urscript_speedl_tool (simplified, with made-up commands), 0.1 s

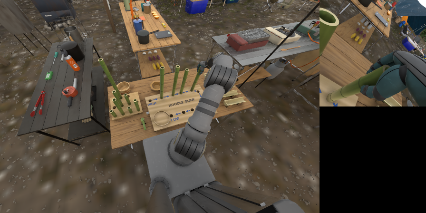R 304 563 651, -3 100 3, -15 -3 99, 21, tips 12 22 104, 18 55 105, 4 55 105. Base. Head -17 59. Camera 817, 0 86 52, 100 0 0

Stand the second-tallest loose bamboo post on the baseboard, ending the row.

speedl(in_tool([-0.002, 0.001, 0.053, 0.00, 0.00, 0.00]), a=5)
rq_move(236)
set_thumb([0.000, 0.000, 0.000])
set_index([0.000, 0.000, 0.000])
set_middle([0.000, 0.000, 0.000])
set_base([0.000, 0.000, 0.00])
set_head([0.00, 0.00])
